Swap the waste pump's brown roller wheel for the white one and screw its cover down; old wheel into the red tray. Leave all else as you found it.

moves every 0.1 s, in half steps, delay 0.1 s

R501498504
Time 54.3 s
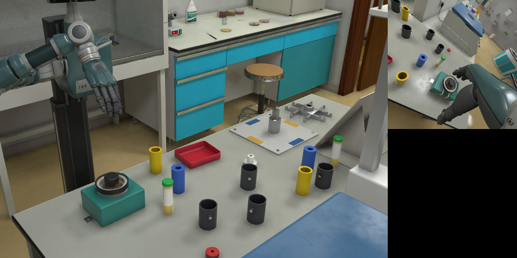C527 R437631548500600500562500422096t515488623i521606624m504606625r487607622l472604602e348613546

B504503505
B514511516
R503500503 B526522531
B536530543
B540533547
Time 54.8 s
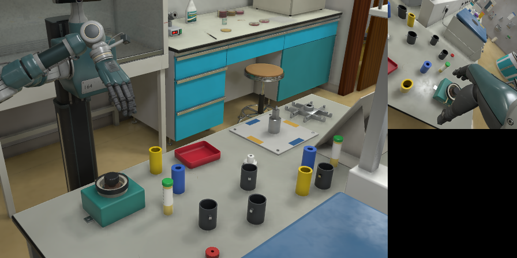C527 R462631552500600501570500428096t515488623i521606624m504606625r487607622l472604602e369613541

B538531544
B528524533
B515512518
hold
hold
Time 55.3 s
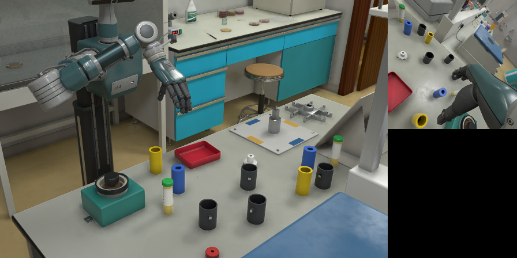C527 R485631556499600500575501434096t515488623i521606624m504606625r487607622l472604602e397613537

hold
hold
hold
hold
hold
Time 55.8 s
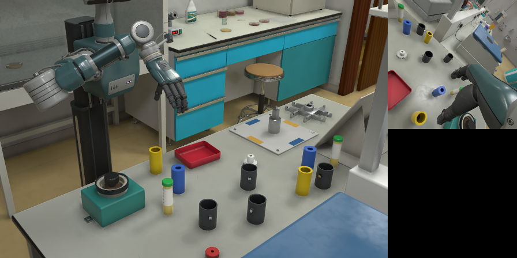C527 R484631556500600501575501434096t515488623i521606624m504606625r487607622l472604602e397613537

hold
R493504498500512500500t500503501i500497501m500497500r500497500l500498501
R488512492500526500500t500508501i500492501m500491500r500491500l500494503
R481520484500546500500t500512501i500489501m500488500r500488500l500492504
R474526478500564500500t500511500i500488500m500488500r500488500e498476505
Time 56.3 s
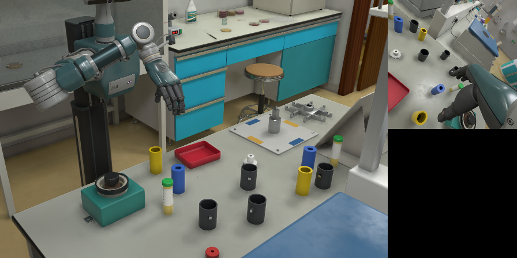C527 R481633553500600501562501421086t515496625i521597626m504598625r488598622l472599605e397613537

R470530473498582501500t500503500i500499500m500499500r500495500l501495502e498444512
R467532472498594501500t500512501i500494501m500496500r500494500l501494503e505422519
R469530471500600500500t500504500i500498500r500498500e517418526
R469528471500602500500t500503500m500495500r500497500e524416534
R469526471498602501500i500499499m500496500e531416539
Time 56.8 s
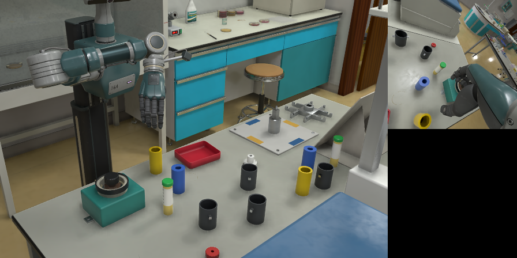C527 R474642545500600501484501401069t515506625i521590626m504590625r488590622l473591609e400595543

R469524471498600501500t500507500i500498500m500498500e537418545
R470522473500600500500t501521498i500491500m500495499e540438540
R470520473500602500500t500502500i500498500m500499500e538476519
R470520473500602500500t500492500i500501500m500501500e532510500
R470522473501600502500e522524489
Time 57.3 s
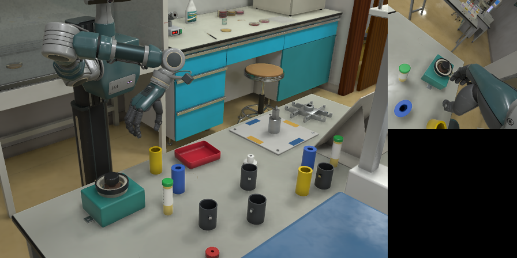C527 R466648538501600500411501453059t515512625i521586626m504587625r488589622l473591609e408583550

R470520473501600502500m500501500e514528486
R471516475500600500500e505526485
R470516473498600501500e494526485
R467516472498600501500e484528482
R467514472500600500500e470536478
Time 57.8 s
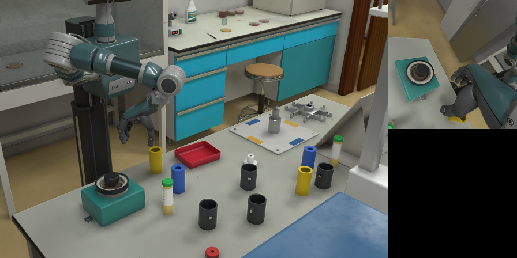C527 R458653530500600500409500542066t515506625i521587626m504588625r488589622l473591609e408590547

R467510470499600498500e459534478
R463508467500598500500e447532480
R463506467500598500500e434538481
R461506466500600500500e422544482
R457508463500598500500e413546487
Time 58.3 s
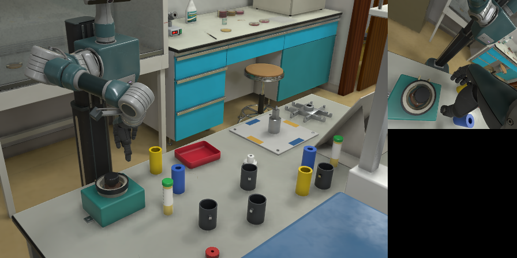C527 R449655520500600500477500597066t515506625i521587626m504588625r488589622l473591609e392599541

R460510464500586500500e418542494
R467514470500572500500e432540497
R480520482500546500500e455528501
R489522494500524500500
R496514501498508501500
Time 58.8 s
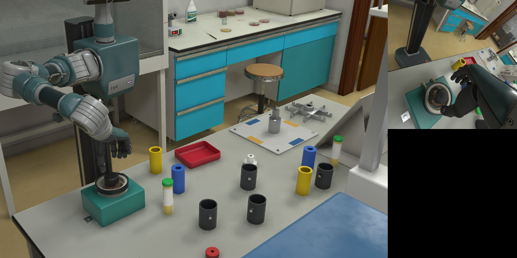C527 R442660513500600501531499595066t515506625i521587626m504588625r488589622l473591609e377607540

R499506503
hold
R499498503
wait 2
R500498504
R498496507
hold
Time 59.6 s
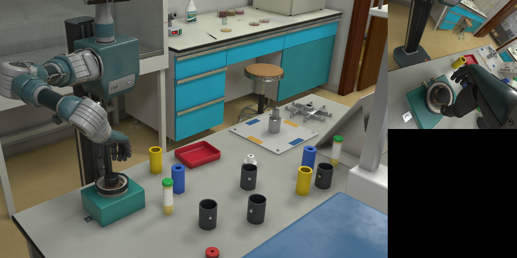C527 R441660513500600500532500595066t515506625i521587626m504588625r488589622l473591609e376607540

hold
hold
R502516499t500502500i500498500m500497500r500497500l500496501
R502532499t500504500i500496500m500495500r500495500l500494501
R501540497t500504500m500495500r500495500e504526494
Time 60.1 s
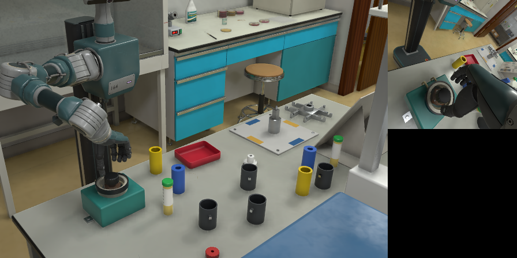C527 R442663513500600500532500595063t515508625i521585626m504585625r488586622l473587610e377608540

R500538500t500504500i500496500m500495500r500495500l500496500e503530492
R501532502t500504500i500496500m500495500r500495500e499520498
R501522504499500498500t500504500i500495500m500495500r500495500l500497499e502506499
R500510504t500504500i500495500m500495500r500495500l500497500e502502499
R499502503t500504500i500495500m500495500r500495500l500496500e502504499
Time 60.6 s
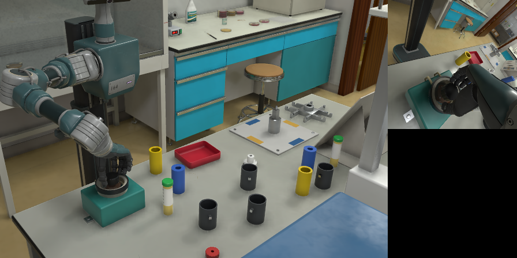C527 R442671512500600500532500595049t516514625i521578626m504577625r488578622l473581609e377612539

Rt499504500i500494500m500495500r500495500l500495500
Rt499504500i500494500m500495500r500495500
Rt500505500i500494500m500495500r500495500l500496500
Rt500505500i500499500m500501500r500495500l500495500
Rt500505500m500501500r500495500
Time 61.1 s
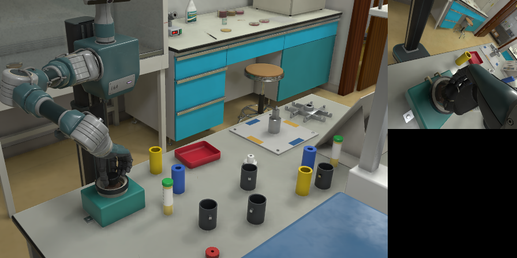C527 R442671512500600500532500595038t515520625i521573626m504572626r488570622l473574609e377613539

Rt500505500r500495500l500496500
Rt500506498i500492498m500497499r500497500l500496500
Rt501517496i500485497m500493499
Rt502527491i499480495m500490497
Rt503528491i499481495
R501498502500496500500t503529490i499480495m500490497r500499500l500498500
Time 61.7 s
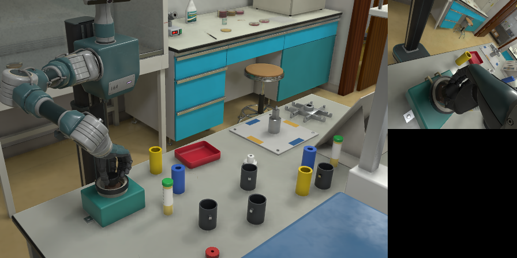C527 R441671512500600501532499595032t515525624i522572625m504572625r488566622l473568609e376613539

R501498504498474501500t503529490m501489497
R501498504498448501500t502530489i499479494l500499500
R501498502498422501500t501532488i499478494m501489497
R499496503498402501500t499536485i499476492m501489496
R499496503498394501500t498537484i499474492m501488496e566486500
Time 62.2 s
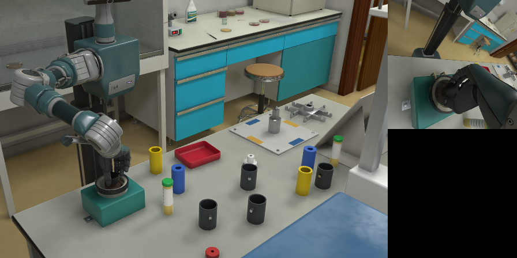C527 R442671512501600500480500598031t519525624i522572626m504571625r488565622l473567609e388612538

R499496503498392501500
R501496502498392501500i498475492
R501496504498392501500e524478506
R501496504498392501500
R501496504498392501500
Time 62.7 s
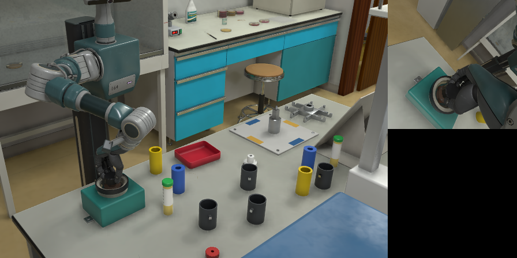C527 R442671512500600500404499529031t515525624i521571625m504572625r488565622l473567609e396606539

R500496504500394500500
R500496504499394498500e463484504
R500496504499394498500
R500496504500392500500
R500496504500392500500e426502508
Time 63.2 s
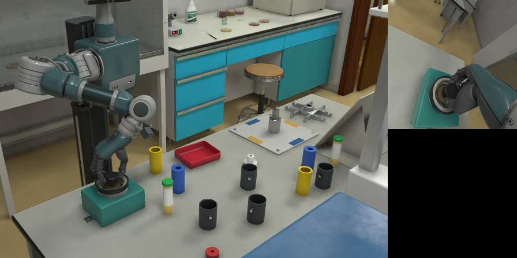C527 R443671512499600500422499437031t515525624i521571625m504571625r488565622l473567609e386603540

R498498505499394498500
R498498505501394497500e399544512
R498498505502392499500e390570516
R497496503499392498500
R497496503499394498500
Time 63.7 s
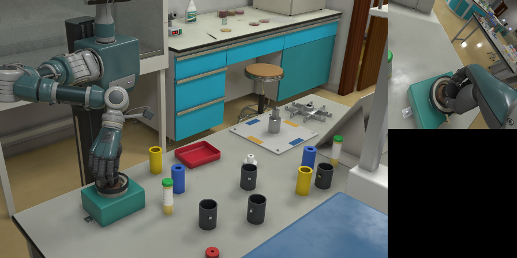C527 R443671513499600500508500400031t515525624i521571625m504571625r488565622l473567609e361614544

R497496503501396497500
R496496501501398497500
R496496501501406497500
R498496501501418497500
R497496499501448497500
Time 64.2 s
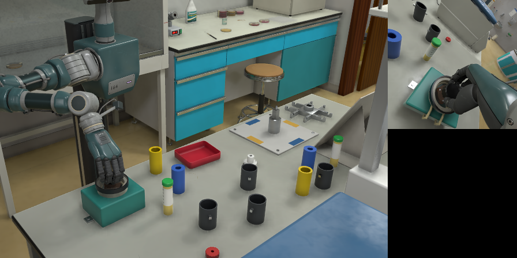C527 R442671513499600499575500434031t515525624i521571625m504571625r488565622l473567609e345625551

hold
hold
R500496500
R499498503500500500500
hold
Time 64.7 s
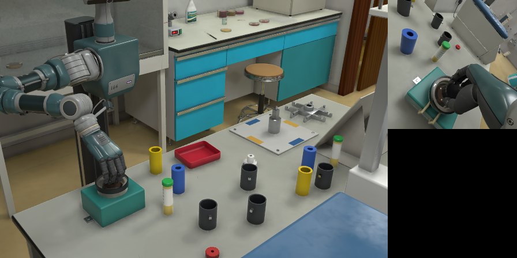C527 R442671513499600499581500442031t516525624i522571625m504572625r488565622l473567609e344625552

hold
hold
R499498503500500500500
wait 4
R501498502502506499500t500520494i499487497m500493498
R500496500502510499500t501500500i500499500m500499500
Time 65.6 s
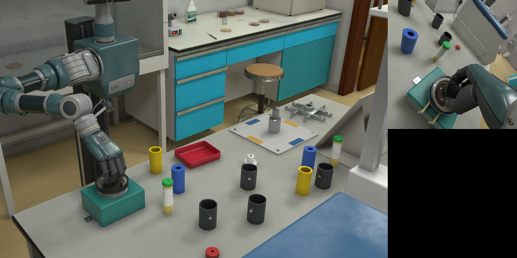C527 R442671513500600499581500442031t516525624i522571625m504572625r488565622l473567609e344625552

R500496500502512499500t500499500i500501500m500501500r500501500l500501500
R501498502500512500500t500499500i500502500m500502500r500502500l500502500
R501498502500512500500i500502500m500502500r500503500l500503500
R501498504500516500500t500499500i500502500m500503500r500504500l500504500
R501498504500540500500t500491500i499508500m500508500r500512500l500512500
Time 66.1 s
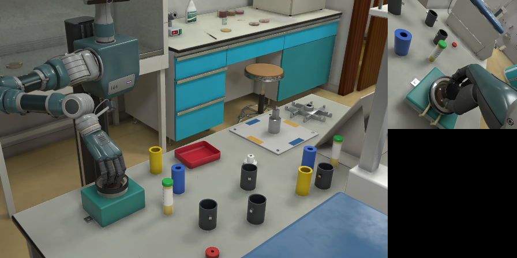C527 R442670513500600500574500433038t516521624i522574626m504574625r488567622l473569609e344625551

R501498504501568502500t500489500i499508500r500512500l500513500
R503498503501592502500t500493500i499504500m500504500r500509500l500509500
R503500503500606500500t500499500m500499500e571454463
R503500501500612500500m500499500
R500498500500614500500i500499500
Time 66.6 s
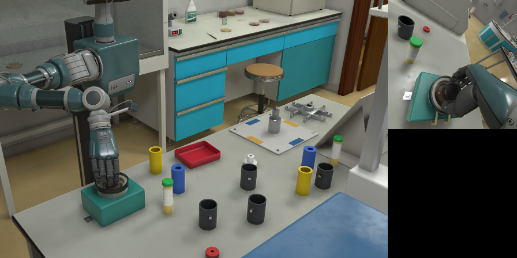C527 R443670513500600500501500400052t515513624i521581626m504580626r488580622l472582609e359616544

R498500501501614502500
R498498501501614502500e601470477
R499498503501612502500
R499500503501612502500e587476491
R497500503501612502500e576482496
